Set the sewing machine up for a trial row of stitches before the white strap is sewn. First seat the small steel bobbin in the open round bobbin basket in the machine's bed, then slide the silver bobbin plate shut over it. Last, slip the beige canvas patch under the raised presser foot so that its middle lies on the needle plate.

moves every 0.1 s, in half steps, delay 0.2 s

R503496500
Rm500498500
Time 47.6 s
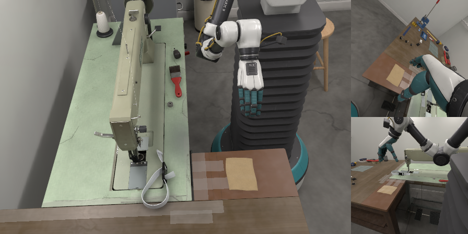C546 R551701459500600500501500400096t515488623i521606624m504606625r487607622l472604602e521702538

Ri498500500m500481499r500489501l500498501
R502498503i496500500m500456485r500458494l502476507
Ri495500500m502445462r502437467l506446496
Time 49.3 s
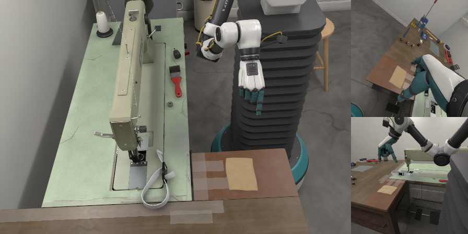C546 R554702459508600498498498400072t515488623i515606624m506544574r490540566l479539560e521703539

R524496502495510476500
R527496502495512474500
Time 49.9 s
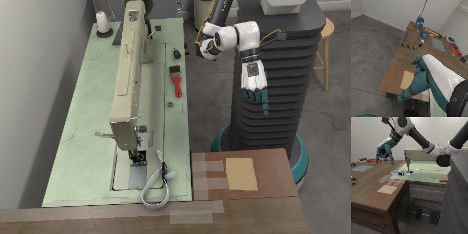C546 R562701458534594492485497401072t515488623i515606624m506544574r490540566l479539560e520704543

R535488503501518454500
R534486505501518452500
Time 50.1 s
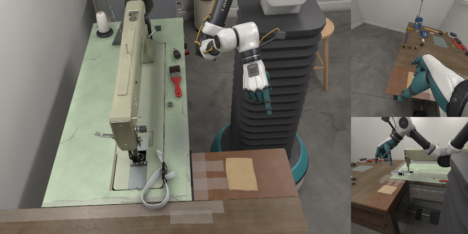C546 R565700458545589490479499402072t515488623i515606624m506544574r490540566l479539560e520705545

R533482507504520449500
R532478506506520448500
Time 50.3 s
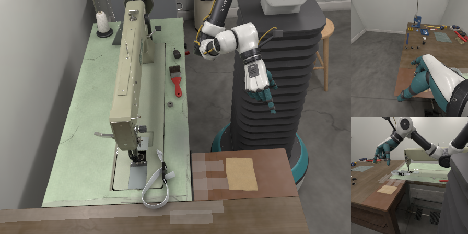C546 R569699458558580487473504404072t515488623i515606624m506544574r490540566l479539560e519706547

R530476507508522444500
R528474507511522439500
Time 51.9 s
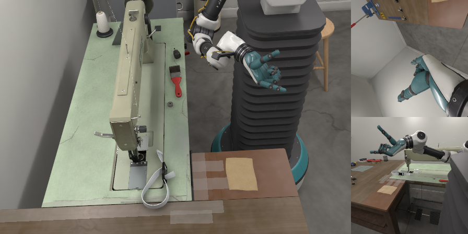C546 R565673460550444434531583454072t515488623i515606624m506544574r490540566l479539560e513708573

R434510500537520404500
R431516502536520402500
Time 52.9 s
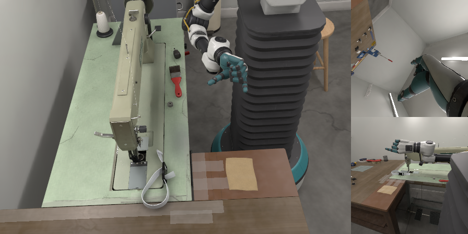C546 R527690463453501412587483454072t515488623i515606624m506544574r490540566l479539560e508703590

R440564530518534408500
R443564534515536411500
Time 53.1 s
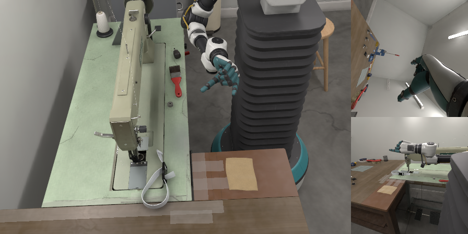C546 R520697465449524418572460443072t515488623i515606624m506544574r490540566l479539560e508702594

R445564537513538415500
R447564540510540417500
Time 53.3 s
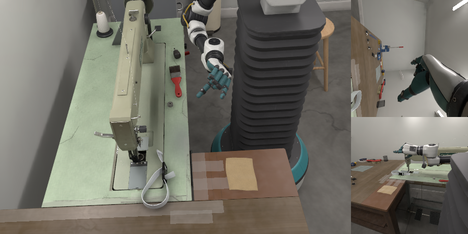C546 R514704469450544425550445434072t515488623i515606624m506544574r490540566l479539560e507701597

R450564543508544421500
R451562545507546427500
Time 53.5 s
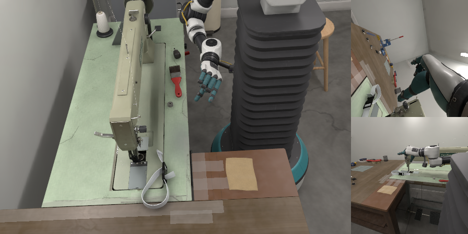C546 R509711473456560434524437426072t515488623i515606624m506544574r490540566l479539560e506699600

R453562548505548431500
R456560551503548435500
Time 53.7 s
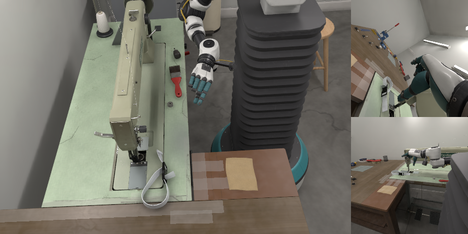C546 R504718478464572441496436423072t515488623i515606624m506544574r490540566l479539560e506698603

R458558554501550442500
R460554556502550446500
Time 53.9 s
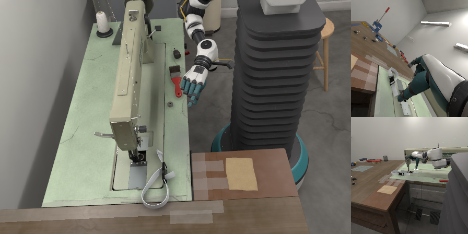C546 R500725483472581448470441425072t515488623i515606624m506544574r490540566l479539560e505696605

R462550556500550450500
R465548557499550456500
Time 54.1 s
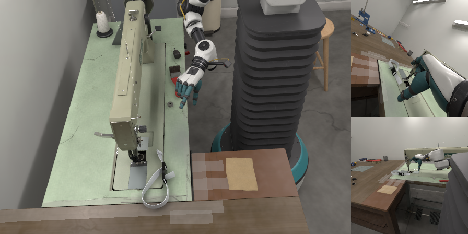C546 R495731489480585452447449432072t515488623i515606624m506544574r490540566l479539560e505694607

R468546557500550460500
R471544557499550463500
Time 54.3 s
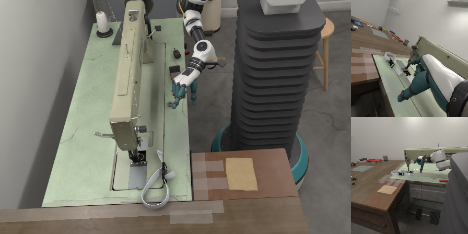C546 R492736495486588454429459443072t515488623i515606624m506544574r490540566l479539560e504693610

R472538556500548467500
R472536556499546473500
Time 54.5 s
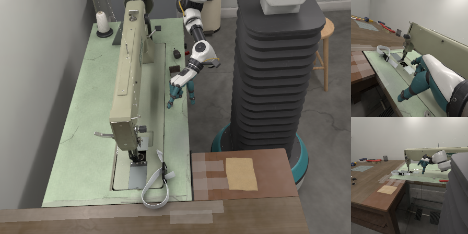C546 R489740501490589456416469456072t515488623i515606624m506544574r490540566l479539560e504692611

R474532555500544477500
R478528554500542480500
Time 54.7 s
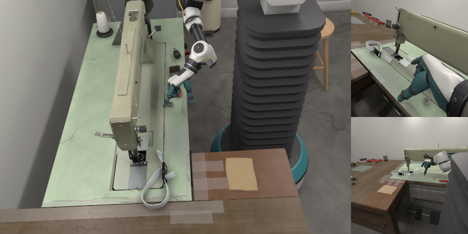C546 R486744507492590457407478470072t515488623i515606624m506544574r490540566l479539560e504690613

R482524552499538483500
R483522548499536486500
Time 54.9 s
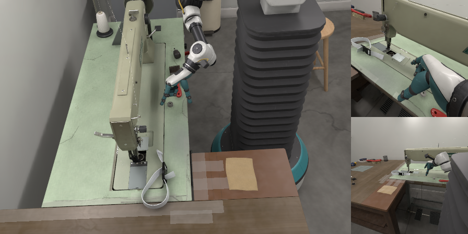C546 R484747512493590458403485483072t515488623i515606624m506544574r490540566l479539560e503689614

R484520545500534487500
R486516541500530490500
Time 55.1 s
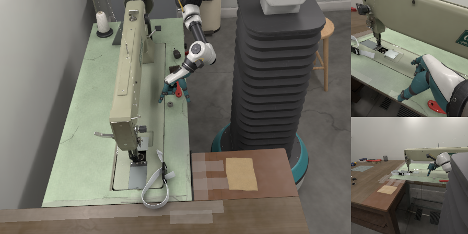C546 R482750517493590458401490496072t515488623i515606624m506544574r490540566l479539560e503688615

R488512537501526492500
R491510534501524494500
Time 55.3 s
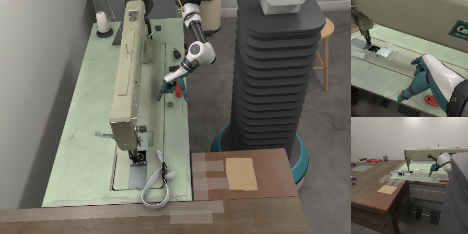C546 R480752522492591459400494506072t515488623i515606624m506544574r490540566l479539560e502687616

R493510528501520494500
R495508524500518497500
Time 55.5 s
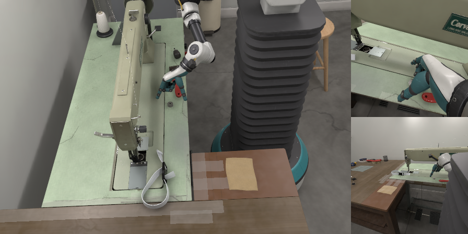C546 R479753525491591460401496514072t515488623i515606624m506544574r490540566l479539560e502686617

R496504518500514497500
R498502514502510499500
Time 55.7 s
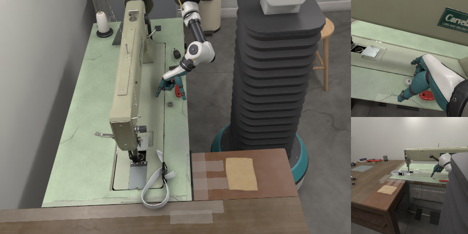C546 R478754528489591460402498520072t515488623i515606624m506544574r490540566l479539560e502686617

R500500507502506499500
hold
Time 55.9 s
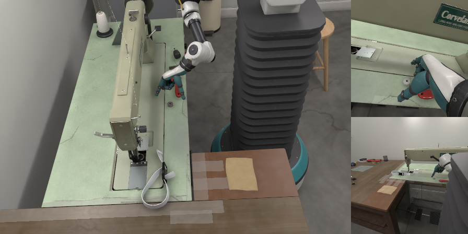C546 R477754529488591461403498524072t515488623i515606624m506544574r490540566l479539560e502685617

R502498499
hold
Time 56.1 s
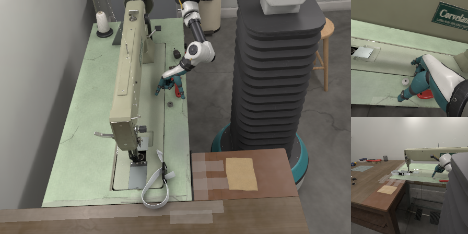C546 R477755530488591461403499526072t515488623i515606624m506544574r490540566l479539560e502686618

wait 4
R505496496
hold
hold
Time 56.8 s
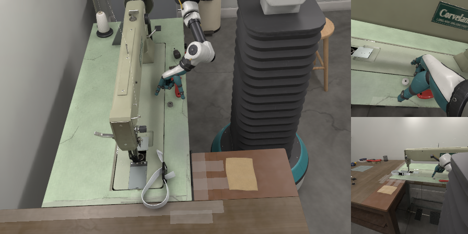C546 R477755530488591461403498526072t515488623i515606624m506544574r490540566l479539560e502686617

hold
R502504499t500506502i500494502
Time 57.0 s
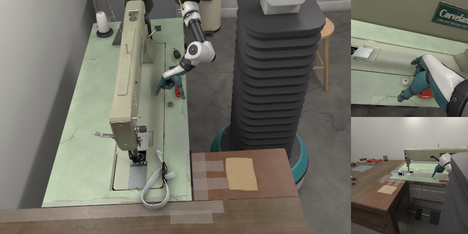C546 R478754530488591461403498526072t515488623i515606624m506544574r490540566l479539560e502686617

R500514500t500512501i500489501
R500520500t500511501i500488501
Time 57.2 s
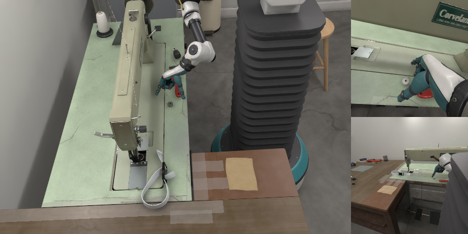C546 R478755530488591461403498526070t515489623i515604624m506544574r490540566l479539560e503686617

R500520500t500511500i500489500
R500518500t500510500i500488500
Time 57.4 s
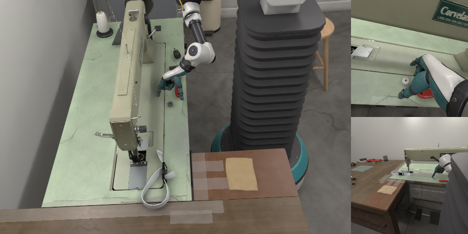C546 R477757530488591461403499526056t515499625i515594625m506544574r490540566l479539560e504687617

R500518500t500511500i500488500
R500518500t500511500i500489500
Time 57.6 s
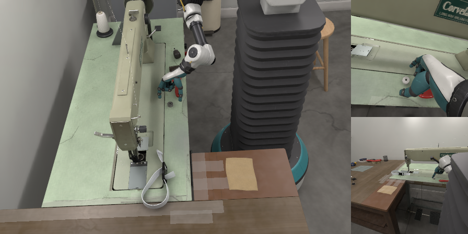C546 R477759530488591461403498526047t515504625i515587626m506544574r490540566l479539560e506689617

R501520502t500510500i500489500
R502526499t500510500i500495500
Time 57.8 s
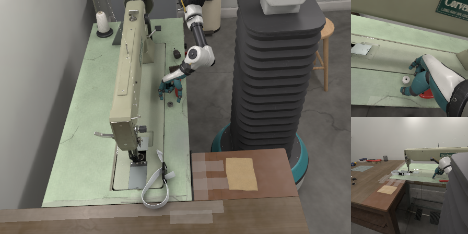C546 R477761530488591461403498526036t515511625i515580626m506544574r490540566l479539560e507690617

R502530499t500499500i500499500
R502520499t500502499i500494499m500500499r500501499l500500499
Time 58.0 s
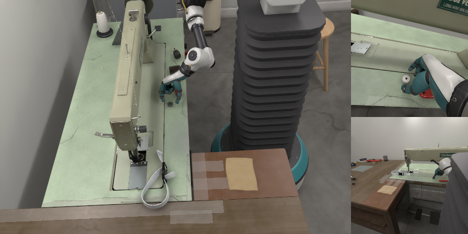C546 R477764531488591461403498526027t515517625i515574626m506544574r490540566l479539560e509692617

R502506499t500503500i500498500m500500501r500501500
Rt500504500i500497500m500499500
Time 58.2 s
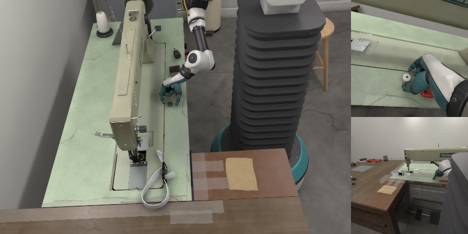C546 R477766530488591461403498526027t516517624i515574625m506544574r490540566l479539560e511693617

Rt499507499i500496499m500500497r500500497l501500498
Rt499508499i500493499m500500497l501500497
